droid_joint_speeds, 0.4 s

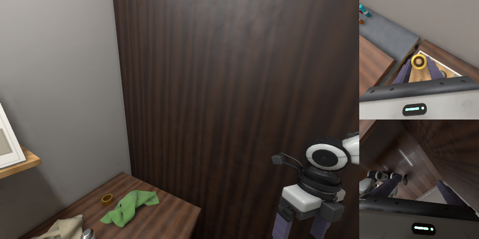R joints -1 127 -8 125 118 -63 26, 327 -388 958, 0 0 -100, 0 -100 0, 128. L joints 135 134 -89 79 -143 82 21, 15 885 918, 2 58 -82, 100 -3 0, 49. Torso joints 335. Base. Head -14 14. Camera 160 -23 1354, 94 -24 -25, -25 -97 0

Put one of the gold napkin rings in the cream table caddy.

[0.00, 0.00, 0.00, 0.00, 0.00, 0.00, 0.00, 0.00, 0.02, 0.03, -0.06, -0.01, 0.00, -0.06, 0.01, 0.77, 0.000, 0.000, 0.000, 0.000, 0.00, 0.00]
